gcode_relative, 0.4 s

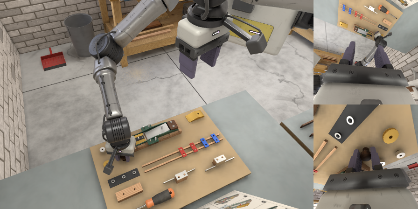R 535 -191 51, 0 0 -100, 43 -90 0, 26. L 439 -1 502, 0 0 -100, 93 -36 0, 52. Base. Camera 807 115 808, -56 -33 -76, -52 86 0

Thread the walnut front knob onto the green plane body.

T1 G91 G1 X-0.9 Y-0.5 Z6.9 A0.4 B0.3 C4.5 S20.3
